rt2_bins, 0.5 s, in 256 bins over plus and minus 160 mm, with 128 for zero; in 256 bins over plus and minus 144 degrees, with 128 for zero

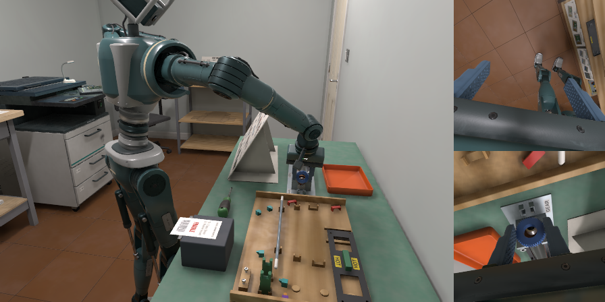R 337 -538 82, 28 25 -93, -61 79 3, 40. L 367 328 270, 0 0 -100, 0 -100 0, 110. Base. Camera -447 -1125 532, 58 73 -35, 78 -62 -1

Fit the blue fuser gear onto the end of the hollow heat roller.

0 131 129 114 127 127 129 186 128 128 128 128 128 128 0 128 128 128
